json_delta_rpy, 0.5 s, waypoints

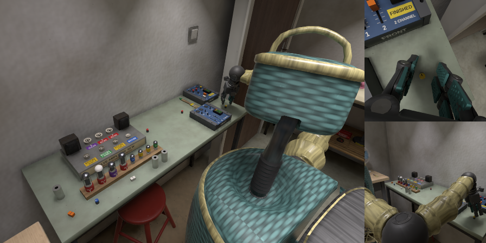R 699 -617 56, 30 -18 -94, -50 -86 0, 38. Base. Camera -89 347 741, 64 -50 -59, -59 -81 5

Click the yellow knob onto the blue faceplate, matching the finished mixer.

{"arm": {"position": {"x": 1.3, "y": -0.7, "z": -29.1}, "rotation": {"roll": 0.0, "pitch": 0.0, "yaw": -2.5}, "grip": 0.27}}
